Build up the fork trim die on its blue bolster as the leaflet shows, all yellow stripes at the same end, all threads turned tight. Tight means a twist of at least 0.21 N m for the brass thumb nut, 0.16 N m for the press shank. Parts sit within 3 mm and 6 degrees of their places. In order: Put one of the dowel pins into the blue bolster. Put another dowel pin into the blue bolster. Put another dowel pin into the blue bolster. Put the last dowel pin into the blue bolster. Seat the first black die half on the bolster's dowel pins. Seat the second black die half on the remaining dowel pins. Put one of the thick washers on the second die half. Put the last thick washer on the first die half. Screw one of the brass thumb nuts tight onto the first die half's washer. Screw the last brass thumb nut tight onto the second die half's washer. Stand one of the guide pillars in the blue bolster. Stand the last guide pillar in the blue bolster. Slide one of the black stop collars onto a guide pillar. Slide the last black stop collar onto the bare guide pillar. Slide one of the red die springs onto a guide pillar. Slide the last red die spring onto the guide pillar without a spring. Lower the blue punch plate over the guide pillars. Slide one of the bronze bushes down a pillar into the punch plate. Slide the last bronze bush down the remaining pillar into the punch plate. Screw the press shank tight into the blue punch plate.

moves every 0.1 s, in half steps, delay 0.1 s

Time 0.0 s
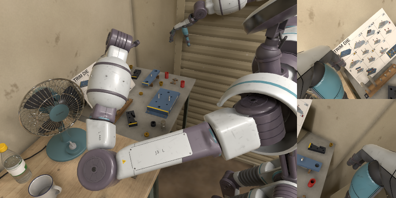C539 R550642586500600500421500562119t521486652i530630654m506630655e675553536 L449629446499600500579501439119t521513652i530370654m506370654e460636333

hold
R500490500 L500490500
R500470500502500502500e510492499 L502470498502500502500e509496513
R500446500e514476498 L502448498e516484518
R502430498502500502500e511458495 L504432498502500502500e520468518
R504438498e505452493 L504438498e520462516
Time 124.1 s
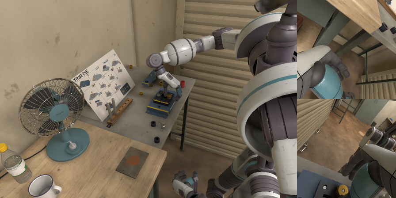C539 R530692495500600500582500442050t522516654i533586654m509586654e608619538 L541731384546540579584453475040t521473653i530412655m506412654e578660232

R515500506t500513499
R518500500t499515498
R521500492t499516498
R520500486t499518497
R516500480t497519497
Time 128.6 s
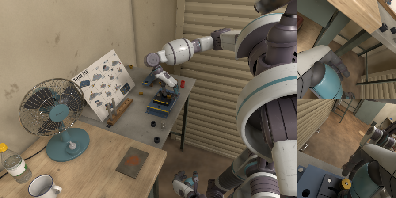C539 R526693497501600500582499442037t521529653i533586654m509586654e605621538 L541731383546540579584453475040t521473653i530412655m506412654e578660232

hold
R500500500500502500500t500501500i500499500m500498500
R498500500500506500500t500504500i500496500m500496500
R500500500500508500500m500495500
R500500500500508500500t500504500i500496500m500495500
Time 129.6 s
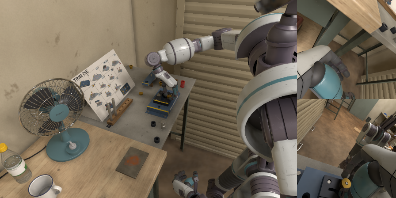C539 R526692497501600500574500432022t521535653i533578654m509577655e607620538 L541731383546540579584453475040t521473653i530412655m506412654e578660232

R502500502500538500500t501506499i500499500m500497499
R500500500498540500500t502519496i499494498m500491497
R500500500498540502500t503529491i498488496m499485494
R500500500500540502500t503530489i498487495m499485493
R500500500500540502500t504530489i498486495m499483493
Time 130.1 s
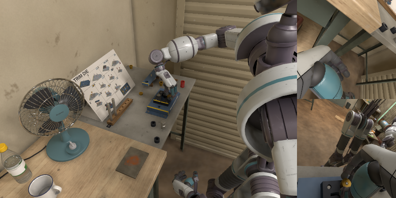C539 R526693497501600501544500410017t520538653i533575654m509577654e615615539 L541731383546540579584453475040t521473653i530412655m506412654e578660232

R500498500498540500500
R500498500498542500500t506530489
R500500498500542502500t507530489i498488496
R500500498500538502500
R498498500500530502500
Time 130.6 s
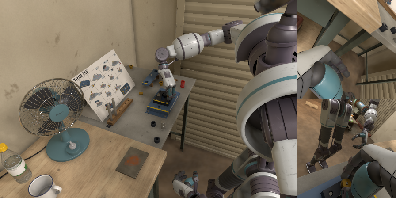C539 R526693497501600500513500401017t518538653i534574654m510577655e623609540 L541731383546540579584453475040t521473653i530412655m506412654e578660232

R498498500500520500500t509531489
R498500500500516500500
R498500500500514502500
R498498500500514502500t511531489m497482492
R498500500500514500500
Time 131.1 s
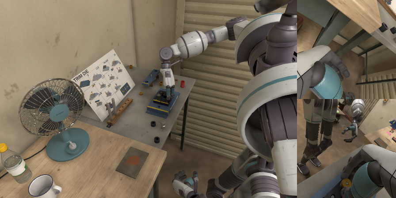C539 R526693497501600500497500400017t517538653i534574654m510577655e627605541 L541731383546540579584453475040t521473653i530412655m506412654e578660232

R498500500500516500500
R500498498500516500500
R500498498500516500500
R500498498500514500500t512531489
R500498498500514502500
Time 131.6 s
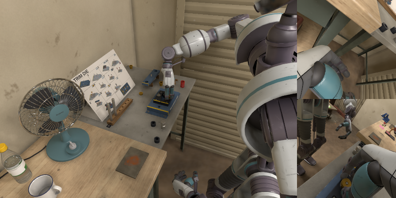C539 R526693497501600500484501401015t517539653i534574654m507575654e629602541 L541731383546540579584453475040t521473653i530412655m506412654e578660232

R500500498500514502500
R500498498500516500500
R500498498500516500500t513531488i497488495
R500500498500516500500
R500498498500516500500
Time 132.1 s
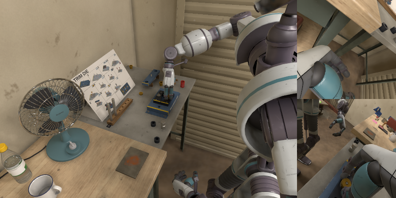C539 R526693497501600500472501404015t517539653i534575654m507575654e632599541 L541731383546540579584453475040t521473653i530412655m506412654e578660232

R500498498500516500500
R500500500500496500500t514531488i497487495
hold
hold
hold
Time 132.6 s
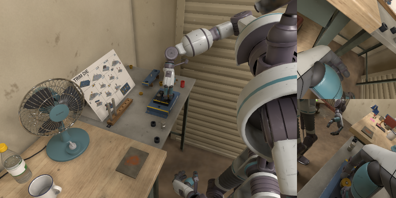C539 R526693498501600500472501404015t519539652i535575654m507575654e632599541 L541731383546540579584453475040t521473653i530412655m506412654e578660232

Rt514530489i496485495
R500500498500500500500t509520494i497490497m501490496
R500500498500494500500t502505499i499498499m500498499
R500500498500488500500t500499500i501500500m499500500
R502500498500486500500i500501500m499501500
R500500500500486500500i500501500
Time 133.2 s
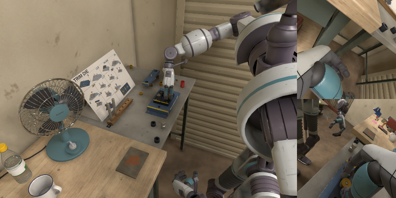C539 R526693497501600500478500402018t518537653i535576654m507575654e630601541 L541731383546540579584453475040t521473653i530412655m506412654e578660232

R500500500500484500500t501501500i500502500m500502500
R500500500500482498500t501498500i500504500m500504500
R500500500500484498500t502493500i500509500m501510500
R500498500502486500500t502489500i499511501m502513500
R500486500502492500500t502492500m502509500
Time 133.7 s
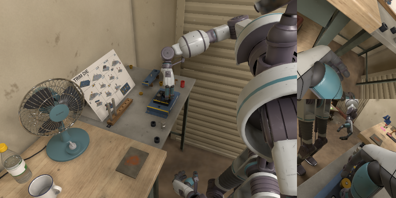C539 R526693497501600500492500400030t520532653i535583654m507583654e627605541 L541731383546540579584453475040t521473653i530412655m506412654e578660232

R498470502t501496500
R489452509500502500500
R472450519498506500500
R443468536498510500500
R420494549498514500500
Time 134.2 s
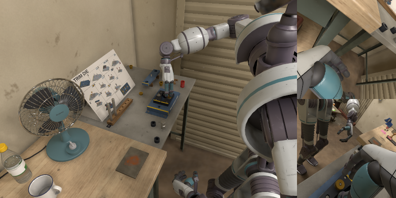C539 R522683500501600500492500400042t521526653i534589655m509589655e625605541 L541731383546540579584453475040t521473653i530412655m506412654e578660232

R409516556498516500500
R406530560500518500500e435556490
R409538558500518500500e431552488
R411538556500518502500e429550486
R413542556502516502500e428548482
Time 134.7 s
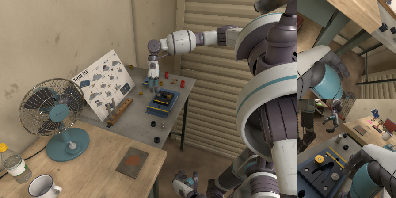C539 R499689514501600497477498403042t521526653i534589655m509589655e607620538 L541731383546540579584453475040t521473653i530412655m506412654e578660232

R415544555502516502500e428542482
R424536548502514502500
R441532537502512500500
R459518525502508502500
R478510516
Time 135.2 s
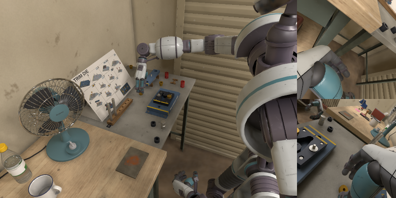C539 R480698526501600496466497406042t521526653i534589655m509589655e591628534 L541731383546540579584453475040t521473653i530412655m506412654e578660232

R491506507504502500500
hold
hold
R500500500
R500500498t500503500i500496500m500497500
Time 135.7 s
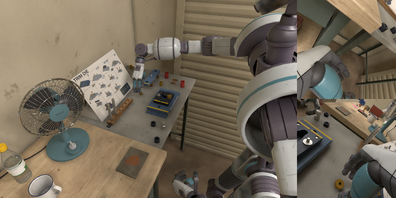C539 R478699527500600498465498406042t521526653i534589655m509589655e590629533 L541731383546540579584453475040t521473653i530412655m506412654e578660232

R505506495500500502500t501505500i499497500m500498500
R507514489t500501500m500499500
R507524489t500501500i500499500m500499500
R505528493t500507499i500495499m500496499
R502526498t500501500i500499500m500498500
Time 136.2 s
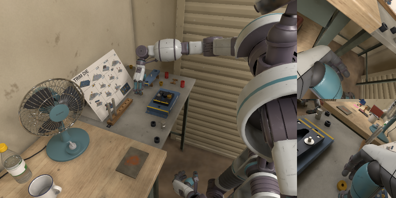C539 R480704525500600498465498406031t521532653i534584654m509585654e592630533 L541731383546540579584453475040t521473653i530412655m506412654e578660232

R500518500i500501500
hold
hold
hold
hold
Ri500499500m500499500
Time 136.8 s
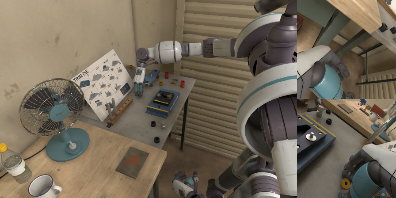C539 R480705525500600498465498406034t521530653i534586655m509585654e592631532 L541731383546540579584453475040t521473653i530412655m506412654e578660232

Rt500503500i500495500m500496500
Rt500504500m500495500
Rt500504500i500494500m500495500
Rt500504500i500494500m500495500
Rt500503500i500494500m500495500
Rt500503500i500494500m500495500
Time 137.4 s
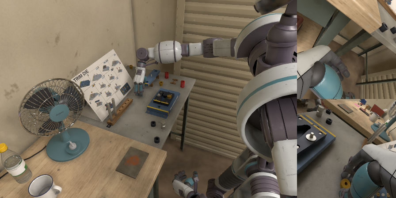C539 R480705525500600498465498406022t521535653i534577655m509578655e592631532 L541731383546540579584453475040t521473653i530412655m506412654e578660232

Rt500501500i500498500m500499500
Rt500507499i499497499m500498499
Rt501512497i499495498m500496498
Rt501514496i499494497m500495497
R500492500t501515496i499492497m500493497
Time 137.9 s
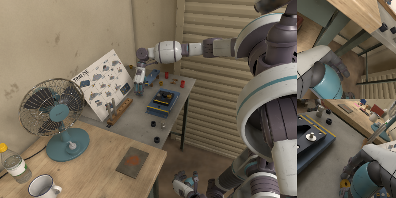C539 R480705525500600498465498406018t522537653i534576655m509577654e592631532 L541731383546540579584453475040t521473653i530412655m506412654e578660232

R502480498
R515460490
R535444476
R557438462498498500500
R572442452498498500500e578448525
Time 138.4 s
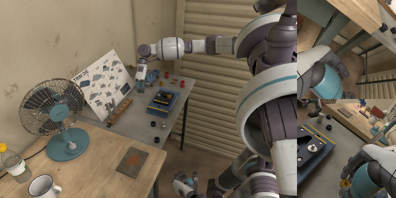C539 R486695521499600498465498406018t521537653i534575654m509576654e600626536 L541731383546540579584453475040t521473653i530412655m506412654e578660232

R581454447e584442524
R583462445e584442518
R576476449e573448513
R566486455e559452509
R548500465
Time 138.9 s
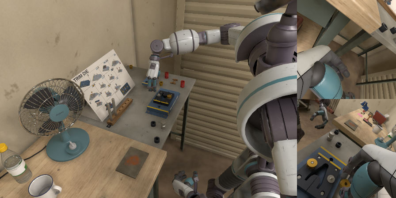C539 R505686508499600498465498406018t521537653i534575654m509576654e620611540 L541731383546540579584453475040t521473653i530412655m506412654e578660232

R531504479
R515506490
hold
hold
hold
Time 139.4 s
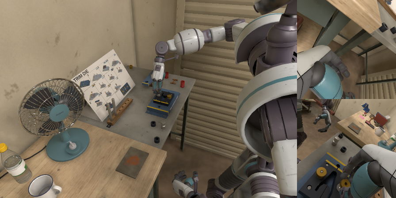C539 R510687505499600497465497406018t521537653i534575654m509576654e623609541 L541731383546540579584453475040t521473653i530412655m506412654e578660232

R500502500
R500504500
R500506502
R498506502
hold
R500504498
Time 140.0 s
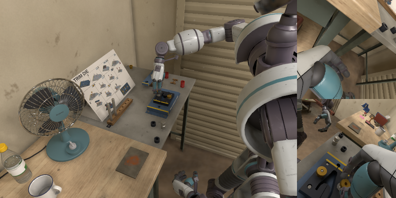C539 R509688505500600497465497406018t521537653i534575654m509576654e623609540 L541731383546540579584453475040t521473653i530412655m506412654e578660232

R500504500
R500506500
R500506500
R500508500
R500506500
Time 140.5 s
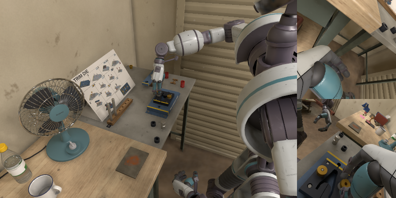C539 R509689505500600497465497406018t521537653i534575654m509576654e622610540 L541731383546540579584453475040t521473653i530412655m506412654e578660232

R500506500
R500504500
R500504500
R500498500
hold
hold
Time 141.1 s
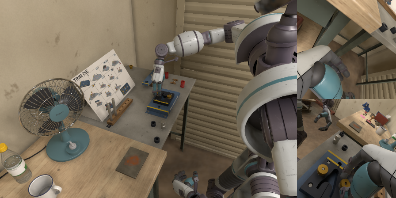C539 R510690505500600498465498406018t521537653i534576654m509576654e622610540 L541731383546540579584453475040t521473653i530412655m506412654e578660232

hold
Rt502514496
hold
R500500500t501508498i499495499m500496499
R498500498502500498500t500501500i500499500m500499500
R498500496504500496500t500499500i500501500m500501500
R499500494
R499502494t500500499i500501500m500501500
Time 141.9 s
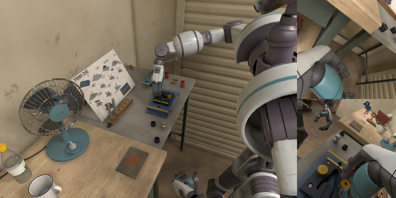C539 R509690504501600500465500406022t522534653i534577655m509577654e622611540 L541731383546540579584453475040t521473653i530412655m506412654e578660232

R497502492t500500499i500502500m500502500
R497504488t500498500i500505500m500505500
R496504485t500494500i500510500m500509500
R496504485t500494500i500509500m500509500
R496504485
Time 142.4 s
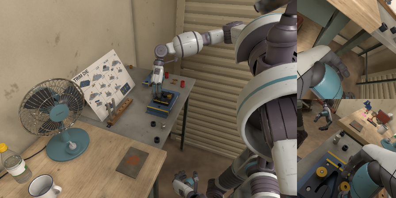C539 R509691502501600500465500406041t521524653i534586655m509586655e621612540 L541731383546540579584453475040t521473653i530412655m506412654e578660232

R500504484
R506502485t501503500i499501500
R510502483t502506499
R510502481t502509499
R505502478t502512499
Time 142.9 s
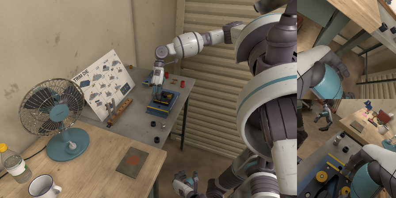C539 R510691498501600500465500406050t522517653i533588655m509588655e622612540 L541731384546540579584453475040t521473653i530412655m506412654e578660232

R499502478t501514499
R490502479t500515499
R484500482t498516498
R479500488t494514498
R476500495t491510498
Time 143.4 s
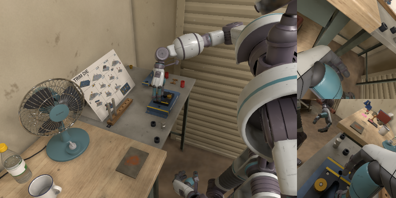C539 R509691494501600500465500406035t529532652i533588655m509588655e620614540 L541731383546540579584453475040t521473653i530412655m506412654e578660232

R475500503t490504499
R479502512t491498500
R486504516t494494501
R492502517t496491502
R498502520t498488503
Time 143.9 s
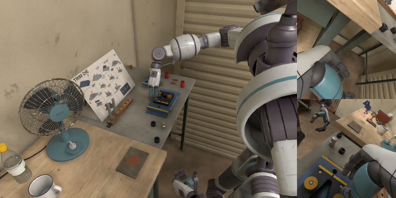C539 R504691496501600499465500406028t518539651i533588655m509588655e617617539 L541731383546540579584453475040t521473653i530412655m506412654e578660232

R501502522t500485503
R509504523t502483503
R516504520t504482503
R520504514t507483502
R525504507t511488501
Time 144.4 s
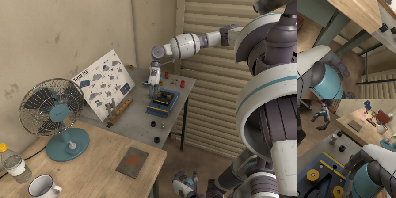C539 R505691500501600500466500406046t514521653i533588655m509588655e618615539 L541731383546540579584453475040t521473653i530412655m506412654e578660232

R524502499t511495501
R519500492t508501500
R514498487t504504500
R508500485t499508499
R504500482t497510499
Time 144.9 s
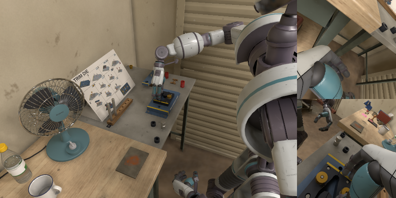C539 R510692498501600500465500406050t525517654i533588655m509588655e622612540 L541731383546540579584453475040t521473653i530412655m506412654e578660232

R498500480t497512499
R492500481t496513499
R484500482t495515499
R479500488t493515498
R476500495t491511498
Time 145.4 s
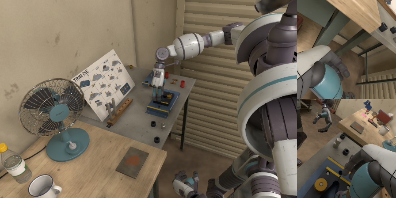C539 R509692494502600500465500406040t529528654i533588655m509588655e620614539 L541731383546540579584453475040t521473653i530412655m506412654e578660232

R473500505t488507498
R477500511t488500499
R482502516t492495500
R490502519t495491501
R495502522t498489502
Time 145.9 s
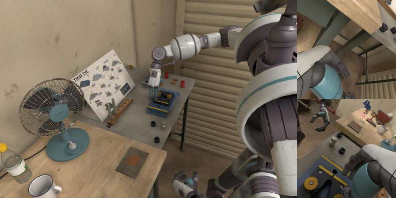C539 R504691496501600499465500406030t516538651i533588655m509588655e617617539 L541731383546540579584453475040t521473653i530412655m506412654e578660232

R501502522t500487502
R508504521t502485503
R516504518t505485503
R521504512t508486502
R524504505t511490502
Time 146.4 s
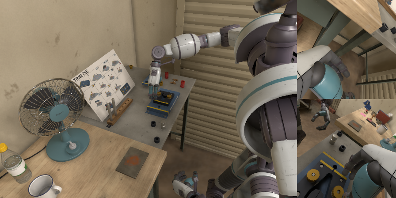C539 R505691500501600500466500406045t513522653i533588655m509588655e618615539 L541731383546540579584453475040t521473653i530412655m506412654e578660232

R522502499t512497501
R519500492t509502500
R514500487t506505500
R510500483t503507499
R504500482t500508499
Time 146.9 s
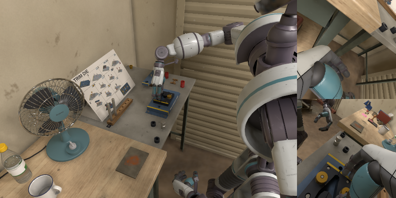C539 R510692498501600500465500406050t526518654i533588655m509588655e622613540 L541731383546540579584453475040t521473653i530412655m506412654e578660232

R498500482t499510499
R492500483t497510499e492502501
R486498484t496511499
R479498490t494511499
R476500495t491510499
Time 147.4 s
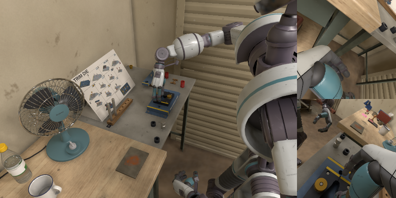C539 R509692494501600500465500406041t530527653i533588655m509588655e620614540 L541731383546540579584453475040t521473653i530412655m506412654e578661232

R475500503t489506499
R477500511t487502499
R480500518t488496500
R488504521t491492501
R495504522t494489501
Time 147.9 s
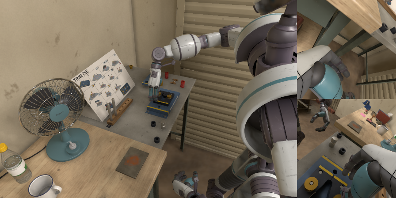C539 R504691496501600499465500406029t518538651i533588655m509588655e617616539 L541731383546540579584453475040t521473653i530412655m506412654e578660232

R501502522t497486502
R508502521t501484502
R514502520t504485502
R518502514t507487502
R521502507t510492502
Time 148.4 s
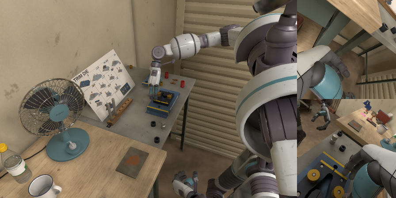C539 R506692500501600499466500406048t513520653i533588655m509588655e618615539 L541731383546540579584453475040t521473653i530412655m506412654e578660232

R522502499t511497502
R519500492t510502501
R513500489t507505500
Rt504507500
Rt502509499
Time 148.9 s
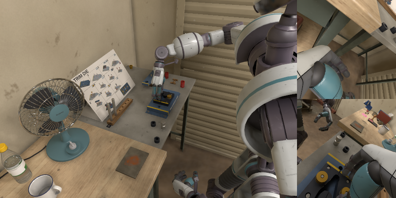C539 R510692499501600500466500406050t525518654i533588655m509588655e622612540 L541731383546540579584453475040t521473653i530412655m506412654e578660232

Rt500510499
Rt499511499
R500498498t498511499
R501498494t497505499i500499500m500499500
R502498486t497508498i500497499m500497499
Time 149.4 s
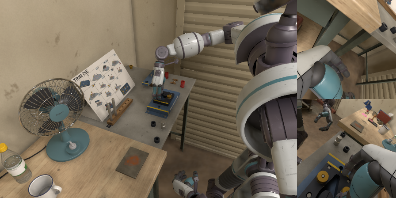C539 R510692499501600500465500406046t525521654i533588655m509588655e622612540 L541731384546540579584453475040t521473653i530412655m506412654e578660232

R498498480t498513498i500494499m500495499
R497498477t499518497i500494499m500494498
R488498479t498518497
R482500484t496516497i500497499m500496499
R479500491t494497501i500505501m500505502
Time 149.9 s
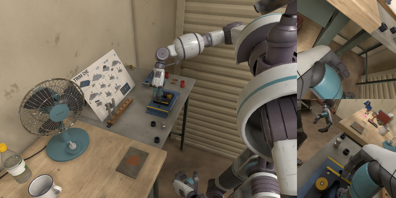C539 R509692494501600500465500406025t527536651i533581653m509581652e621614540 L541731383546540579584453475040t521473653i530412655m506412654e578660232

R478500497t493493502
R481502504t495490502
R482502512t494490502
R486502518t494489502
R489502523t493487502
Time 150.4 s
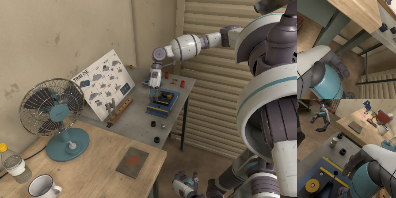C539 R505691494501600499465500406029t523537652i533586655m509587655e617617539 L541731383546540579584453475040t521473653i530412655m506412654e578660232

R495504528t494485502
R503504529t495482502
R511504525t499481502
R518504520t503483502
R521504512t507489501
